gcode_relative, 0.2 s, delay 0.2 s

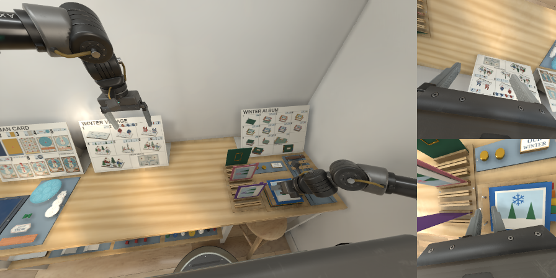R 382 -365 79, 37 24 -90, 16 -97 -20, 22. L 563 219 379, 0 0 -100, 0 100 0, 110. Base. Camera 130 -10 713, 69 -9 -72, -12 -99 0

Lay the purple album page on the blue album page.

T1 G91 G1 X0.7 Y0.2 Z8.6 A4.2 B-6.2 C8.0 S21.7
